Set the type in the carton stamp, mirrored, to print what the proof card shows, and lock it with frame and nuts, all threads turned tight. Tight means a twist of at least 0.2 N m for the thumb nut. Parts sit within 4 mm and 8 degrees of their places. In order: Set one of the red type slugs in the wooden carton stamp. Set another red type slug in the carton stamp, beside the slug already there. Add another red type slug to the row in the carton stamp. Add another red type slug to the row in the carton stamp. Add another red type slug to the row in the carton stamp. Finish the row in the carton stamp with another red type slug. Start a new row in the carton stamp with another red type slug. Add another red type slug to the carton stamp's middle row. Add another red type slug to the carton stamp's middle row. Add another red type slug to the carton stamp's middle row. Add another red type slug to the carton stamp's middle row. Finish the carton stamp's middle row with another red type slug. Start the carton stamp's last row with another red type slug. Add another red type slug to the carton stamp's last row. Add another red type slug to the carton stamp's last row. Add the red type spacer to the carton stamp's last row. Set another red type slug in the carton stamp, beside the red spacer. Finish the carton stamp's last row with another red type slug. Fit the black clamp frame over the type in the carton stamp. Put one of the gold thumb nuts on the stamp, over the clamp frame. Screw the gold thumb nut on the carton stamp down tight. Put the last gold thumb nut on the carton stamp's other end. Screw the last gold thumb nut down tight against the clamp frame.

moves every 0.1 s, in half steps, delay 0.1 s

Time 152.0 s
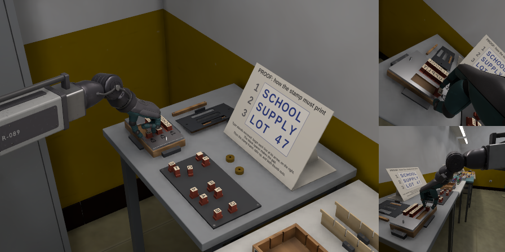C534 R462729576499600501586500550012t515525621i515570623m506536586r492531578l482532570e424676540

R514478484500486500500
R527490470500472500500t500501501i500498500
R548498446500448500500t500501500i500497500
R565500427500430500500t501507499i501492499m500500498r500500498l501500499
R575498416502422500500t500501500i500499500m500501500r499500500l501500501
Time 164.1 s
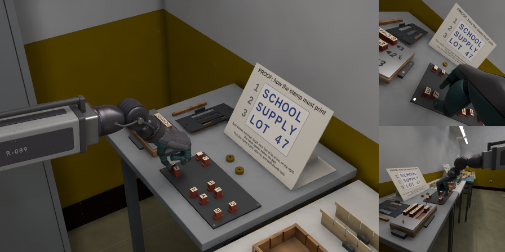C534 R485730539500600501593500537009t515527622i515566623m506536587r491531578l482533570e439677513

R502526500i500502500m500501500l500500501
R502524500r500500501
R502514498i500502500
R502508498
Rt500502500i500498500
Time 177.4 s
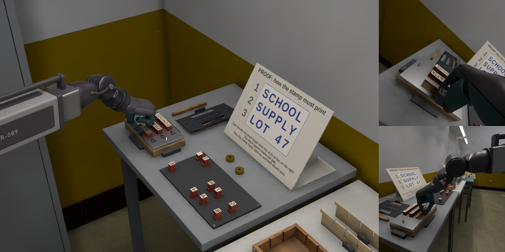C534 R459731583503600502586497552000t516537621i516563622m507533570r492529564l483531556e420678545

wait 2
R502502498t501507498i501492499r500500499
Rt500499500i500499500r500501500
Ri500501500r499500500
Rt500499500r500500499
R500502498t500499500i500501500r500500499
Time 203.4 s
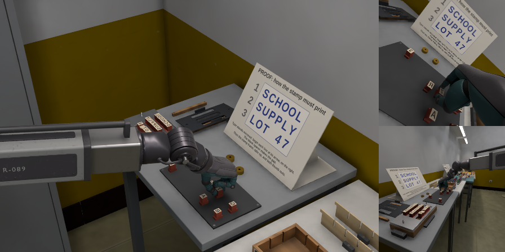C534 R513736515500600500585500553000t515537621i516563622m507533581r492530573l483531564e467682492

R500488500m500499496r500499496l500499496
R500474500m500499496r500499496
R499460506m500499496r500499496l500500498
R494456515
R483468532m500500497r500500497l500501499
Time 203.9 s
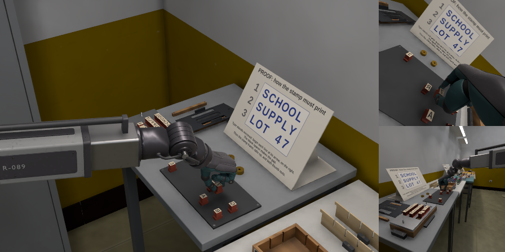C534 R512730516500600500585500553000t515536621i516562622m507532574r492528567l483530558e466676493

R475486549
R464496565
R458500577m500501498r500501498l501500500
R454500582
R454500582
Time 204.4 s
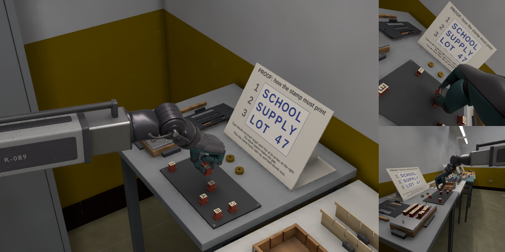C534 R503727532500600500585500553000t515536621i516562622m507533571r492528565l483531557e457674507

R452500580
R450500580
R446500577
R444498577
R445488575
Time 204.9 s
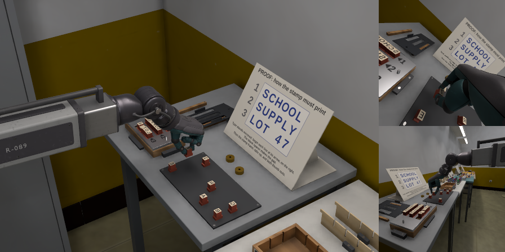C534 R490726553501600500585500553000t515536621i516562622m507533570r492529565l483531556e446674524

R443478574
R441476572
R437480570500500502500
R435488569
R435496569
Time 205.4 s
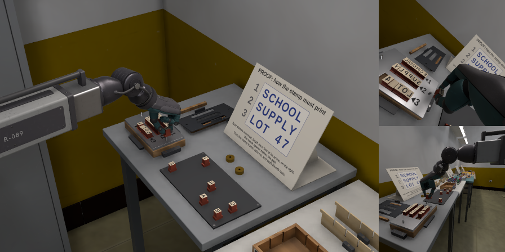C534 R476722571500600499585500552000t515536621i516562622m507533570r492529565l483531556e435670536

R433500569
R434500565
R441500556
R453500546
R469504532
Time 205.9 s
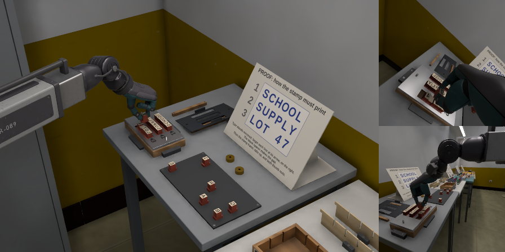C534 R457721590500600499585500552000t515536621i516562622m507533570r492529565l483531556e419670553

R483510518
R495522507
R500530500
R502524498
hold
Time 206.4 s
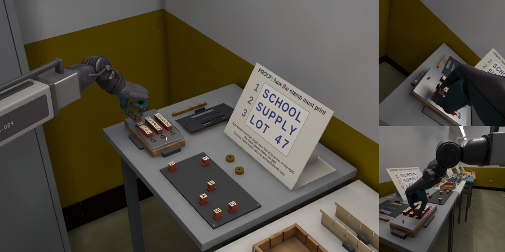C534 R453725593500600500585500553000t515536621i516562622m507533570r492529565l483531556e417673555

hold
Rt502510497r500500498
R502500498502502498500
R503506494510504489500
R502510488515504480500t501513496i502486496
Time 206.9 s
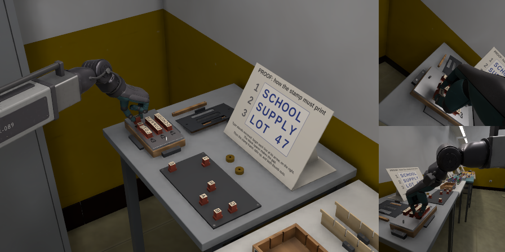C534 R453727593501600501585498552000t515536621i516562622m507533570r492529564l483531556e417674555

R500512488516502476500
R495510493513502480500
R495508495508500487500t502515495
R497504495503500496500
R502504498495500509500
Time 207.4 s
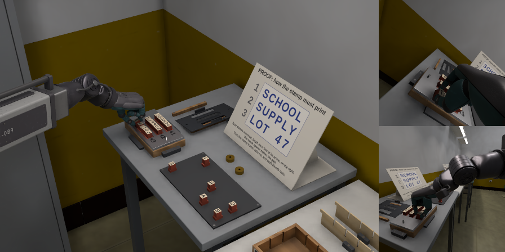C534 R453729592517598511584479550000t515536622i516562622m507533570r492529564l483531556e409681548

R508506503489500521500
R511508506486500524500t501512495
R509506505486500524500
R508502503490500515500
hold
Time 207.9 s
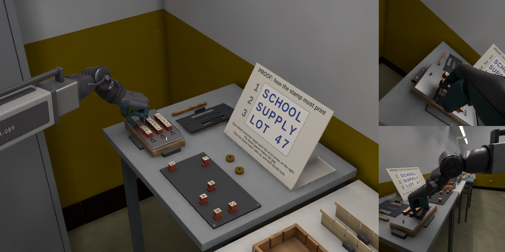C534 R454731592501600502586499550000t515536622i516562622m507533570r492529564l483531556e416678553

R502500498500500502500
hold
hold
Rt502510497i502489498
R502498498t500503499i500496499r500500499
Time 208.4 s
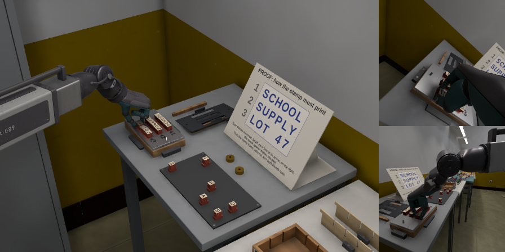C534 R454731592499600501586500550000t515536622i516562622m507533570r492529564l483531556e418677554

Rt500499500i500501500r500500501l499500500
Rr499500500l499500500
R500500498i500501500r500500499l501500500
Rt500499500i500501500r500500499l501500500
R498500498t500497500i500503500
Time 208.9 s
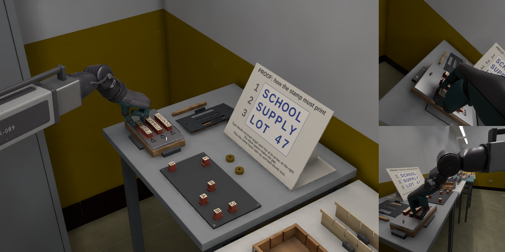C534 R454731592499600501586500550000t515534622i516564623m507533570r492528564l483531556e418677554

R498500498t500493500i500507500m500500504r500500503l500500502
R499500496t500492500i499509500m500501506r500499505l500500509
Ri499508500m500502511r499501508l499500507
R500500498i499503500m500502507l499501509
Rm500503505r499501504
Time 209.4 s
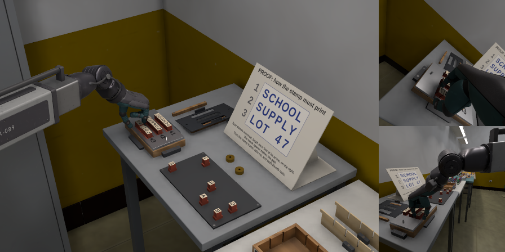C534 R453731592499600501586500550013t515526622i515574623m507534579r492529571l482531563e417677554

Ri500499500m500501505r500501503l500501506
Ri500498500m499501506r500501503
Ri500498500
Rt500497500i500501500r500501502l500501502
R500498498i500501500
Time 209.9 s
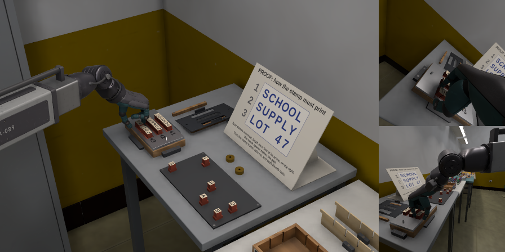C534 R453731592499600501586500550013t515525622i515572623m506536586r492530577l482532569e417677554

R499496496
R499492496
R500486498
R502476500
R502470498
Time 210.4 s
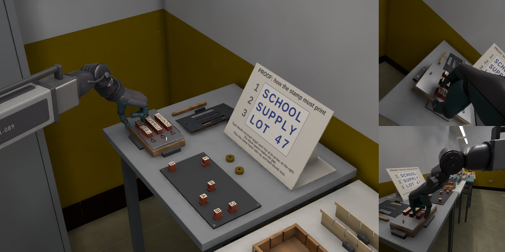C534 R452728591499600501586500550017t515523622i515573623m506536587r492531578l482532570e416676553

R502468498t500503499i500499500
R506468499t501508498i501494499m500499497r500500497l501500498
R519474497t501500500i500499500m501500500r499500500l500500501
R535482495500498500500t500502500i500499500m501500500r500500499l501500500
R558490492t500505499i500496500m500499497r500499497l501500498
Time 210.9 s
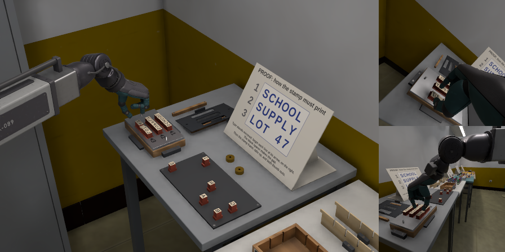C534 R454721591499600501586500550012t515526621i516570623m506536586r491531578l482532570e417670553

R576498491t501508498i501493499m500498496r500499496l502499496
R587500488t500496501i500503500m499501501r500500501l500500502
R585500488498498500500l500501502
R574500489i499506501m500501503l500501502
R560500491l500501502
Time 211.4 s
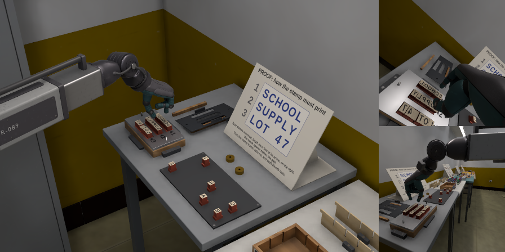C534 R474720589499600500585501552013t515525622i516571623m506536586r492531578l482532569e434668552

R541500494500500498500m500500501
R527500494t500499500
R515500496
hold
hold
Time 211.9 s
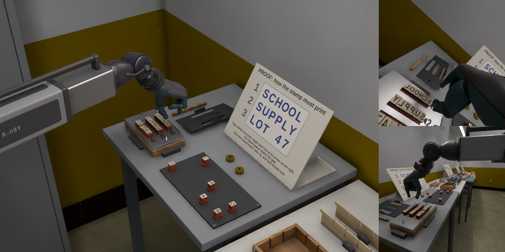C534 R482720587500600500585500552016t515523622i515572623m506536587r492531578l482532571e442669552

hold
Rt500498501i500503500
Rt499484503i500522498m499509509r499503505l500500502
Rt498465500i500540490m498539527r497520525l498508516
Rt499451489i502549479m498574523r494559536l491536531
Rt501456481i505537478m499581505r496582521l487574518
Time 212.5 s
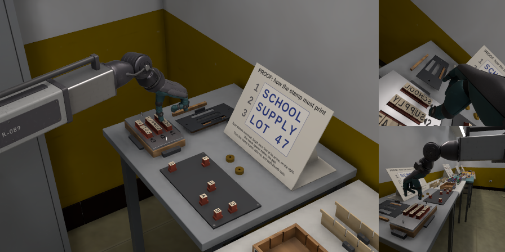C534 R482720588500600500585500552087t513490623i516610615m504573613r488552605l479542589e442669552

Rt501476485i503520484m500556491r499575499l487577494
Rt501490490i504507493m500524490l495553479
Rt500496496m500510495l499523480
Rt500497497r501509493l501509490
Rr500506495l501504494 B504501500
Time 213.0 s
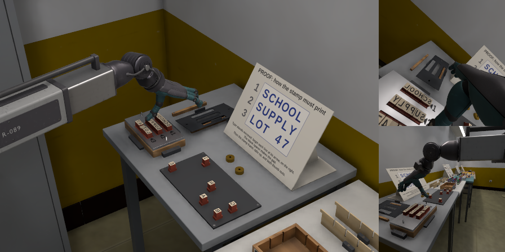C534 R482720588500600500585500552093t515464606i521630599m504630604r487627604l467621580e442669552

B516502500
B530503500
B537504500
B535504499
B523502499
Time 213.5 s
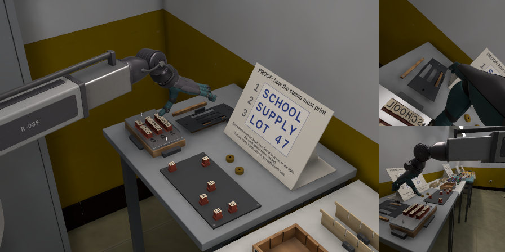C534 R493721594500600500585500552093t515463605i521630599m504632603r487632600l468624576e452669558

hold
hold
hold
hold
hold
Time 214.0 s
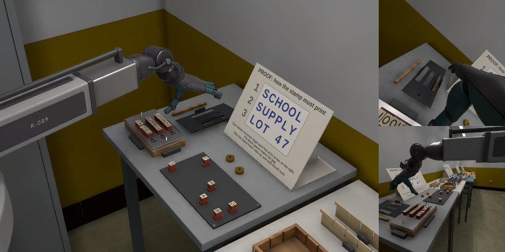C534 R496720595500600500585500552093t515463605i521630599m504632603r487632600l468624576e456669560

hold
hold
R506498503500488500500t500501500i500499501m500497502r500499501l500499502
R509500507500474502500t500504503i500495505m500494505r500496504l501496505
R512500514497462504500t500508506i500492508m500491508r500492507l502494508
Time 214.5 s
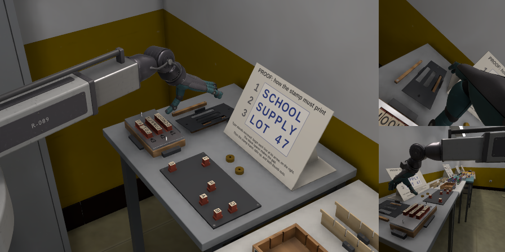C534 R496720596500600500582500557093t515463605i521630599m504631604r487632600l468623577e457669560

R514500516497452504500t500509508i500490509m500489509r500490509l503492509
R517498523497438504500t500512508i500489508m500489508r500489509l502492508
R521498525495426505500t500510506i500489508m500489508r500489508l502492508
R524498530495420505500t500510505i500489507m500490507r500489507l501492507
R524498530495418503500t500508504i500496503m500495503r500495503l500492506
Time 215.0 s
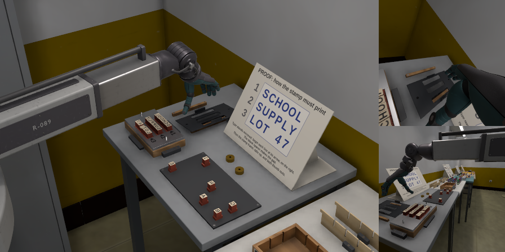C534 R500720602498600494542506591093t515478615i521614613m504615618r487616613l472612591e471668561

R522498529494418501500i500496503m500496502r500496503l500497503
R520498529494420501500t500503501i500497502r500498502l500498502
R519502525494430501500t500498500i500498501
R516508518496442501500t500501499i500495502m500497501
R512516514496454499500t500499499i500499500m501500500r500499500
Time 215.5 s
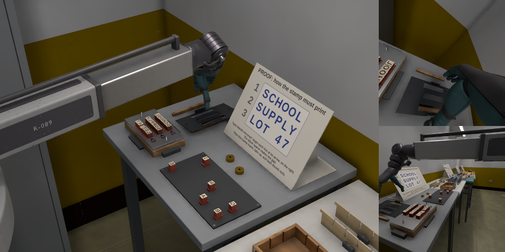C534 R505721609503599488475512596093t515484620i521608617m504609621r487610617l472606596e493666573

R510524512498462500500t500502500m500501500
R507532509498470500500i500502499m500501500
R507538507498478500500
R504526503
R502508500
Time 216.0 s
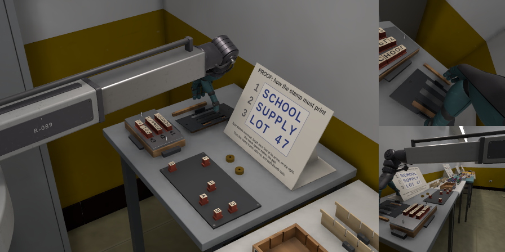C534 R507729612508599487448515584093t515486620i521607617m504609621r487609617l472606596e501672581

R500498498500500500500
hold
hold
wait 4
R503512496
R503528496
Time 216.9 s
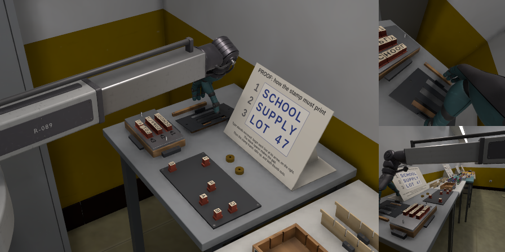C534 R507729612508599487448515584093t515486620i521607617m504609621r487609617l472606596e501673581

R503534496
R503530496
R503524494
R503520494
R503516496
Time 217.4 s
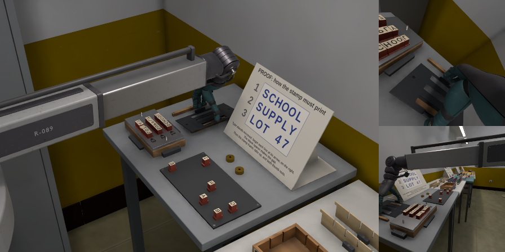C534 R507737611508599487448515584093t515486620i521608617m504609621r487609617l472606596e502680581

R502510498
R502506498
hold
Rt500502502i500498502m500496502r500497502l500494504
Rt500504502i500496502m500495502r500496502
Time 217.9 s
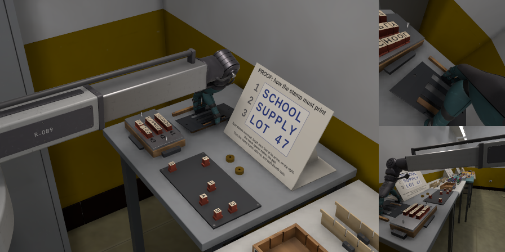C534 R508739611507599488448514584093t515486620i521608617m504609621r487609617l472605596e502682581

Ri500495503m500495502r500495502l500496503
Rt500504501i500499500m500494501r500496501
Rt500506501i500497501m500497500r500496500l500499501
Rt500518503i500491503m500494501r500498501
Rt501530502i500484504m500491502r500496501
Rt501531502i499483504m500490502r501494502
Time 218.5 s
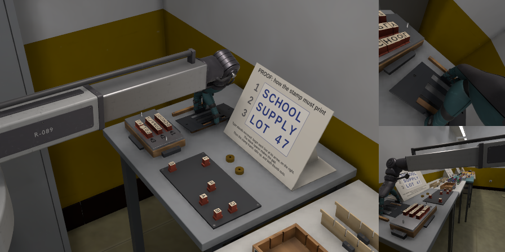C534 R507738611507599488448514584093t515490622i521606618m504607622r487605619l472599600e502682580

Rt501531502i499481505m500489502l500499500
Rt500527502i499483504m500490502l500498501
Rt500526502i500484504m500491502r501495501
Rt500524502i500487503m500493501
R503504496t500522502m500494501r501496501
Rt500521502i500488503
Rt500520502i500489503m500495501
Rt500518502
Rt499517502
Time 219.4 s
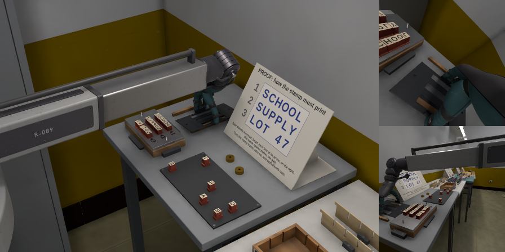C534 R508738611507599488448514585093t515491622i521605618m504605622r487604619l472597601e502682580

R502500498t499519502i499487503m500494501
R502496498500500500500t499521503i499487504
R500484498502500502500
R501468496506500503500
R497456492509502505500t500521502i500489503
R492450489513504508500m500496501
R480452483513510508500
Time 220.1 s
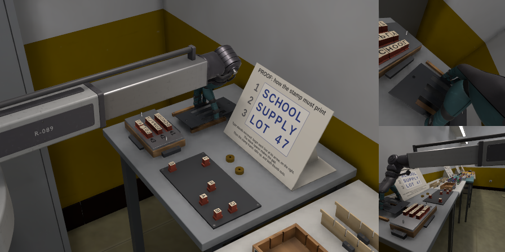C534 R507732611504600493449508586093t514489622i521603619m504604623r487603619l472597601e502678578

R467458477513520508500t501521503i499490503
R452470471509532505500t501522503
R440482467506546503500t501523503i499489503
R430490464502558500500t501524503
R427496461500568500500
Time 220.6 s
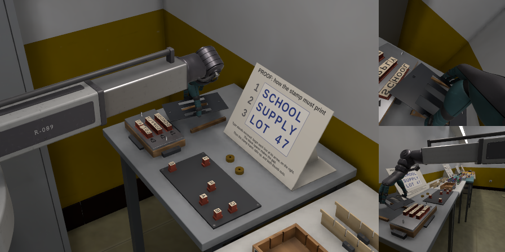C534 R495724605500600501475499597093t515489622i521604619m504604623r487603619l472597601e489672565

R425498461500572500500
R427500461500572500500
R432500466500572502500
R440502469500572502500
R447504472498570500500
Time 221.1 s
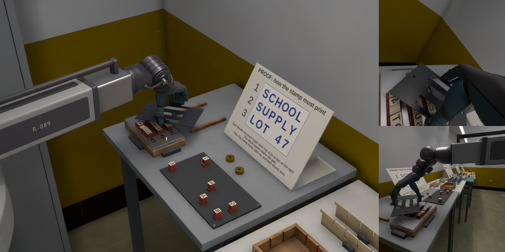C534 R476723595500600502539499592093t515490622i521604619m504604623r487604619l472597601e454672551

R457504476498566500500
R468504481498560500500
R478506487498550500500
R487508492498536500500
R495506495498522500500
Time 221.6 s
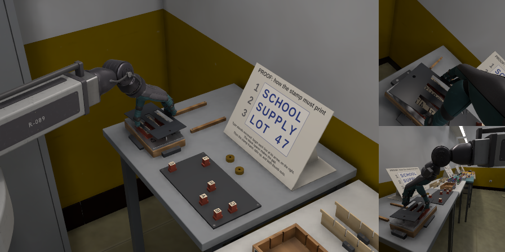C534 R466725590501600502580498559093t515490622i521604619m504604623r487604619l472597601e431672550

R498504498498512500500
hold
hold
hold
Rt499524502r501495501
hold
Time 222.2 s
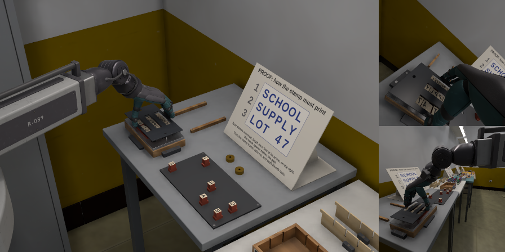C534 R465725590501600501585499553093t515490622i521604619m504604623r487603619l472597601e428673552

R504500499
hold
R502500500
hold
hold
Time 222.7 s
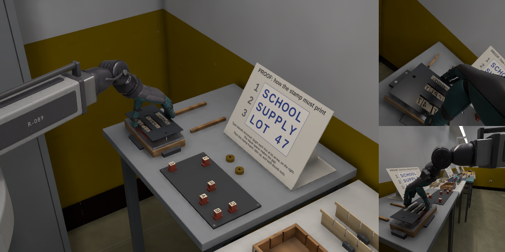C534 R466726590501600501585499553093t515490622i521604619m504604623r487603619l472597601e429673552

R502502500504500503500
R504506503506500503500
R504508503t500524502r501494502
R502510500
R502508498
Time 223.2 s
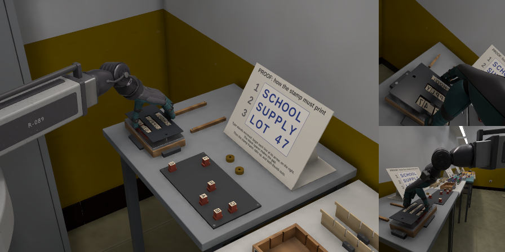C534 R466727591500600503585498553093t515490622i521604619m504604623r487603619l472597601e429674551

R502506498
Rt499525502
R502502500
R502504500
R500504498
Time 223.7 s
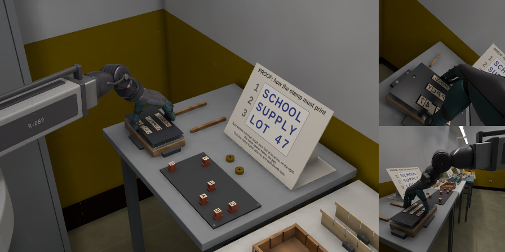C534 R466728591500600503585498553093t515490622i521604619m504604623r487603620l472597601e429676551

R502508498
R502510498
R502510498
R502508498
Rt500524502
